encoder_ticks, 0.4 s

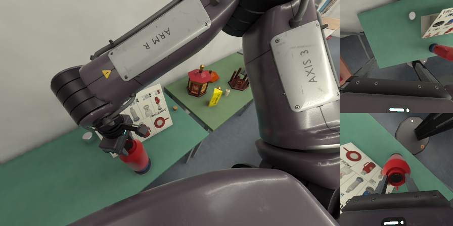R joints 131 -1 -107 111 -59 32 -40, 326 77 277, 0 0 -100, -90 43 0, 47. L joints 10 146 -8 101 -84 55 94, 340 475 469, 0 0 -100, 0 -100 0, 110. Torso joints 775. Base. Head -18 52. Camera 126 -20 679, 58 -19 -79, -31 -95 0
3534,2040,835,3310,1380,2410,1591,47,2163,3710,1952,3192,1090,2675,3115,110,775,0,0,2048,1844,2640

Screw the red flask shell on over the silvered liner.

3493,2017,794,3315,1412,2350,1604,37,2164,3710,1952,3193,1091,2675,3116,110,776,0,0,2048,1846,2640
